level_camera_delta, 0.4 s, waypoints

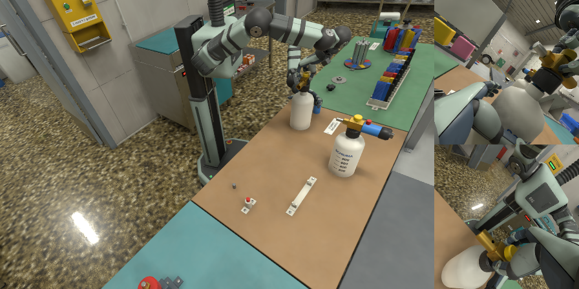R 290 518 880, 0 100 -1, -76 0 66, 20, tips 12 22 104, 20 55 105, 6 56 105, -8 36 47. L 299 633 892, -50 0 -87, -87 -2 50, 81, tips 13 26 94, 18 -105 94, 3 -105 95, -10 -106 92. Base. Camera 760, -10 68 72, 99 15 0

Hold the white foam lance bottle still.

R499506501500500500485t503525491i498487496m499489496r500500500 L495500494500500500500t500501500i500500499m500500500r500500500 B500500500
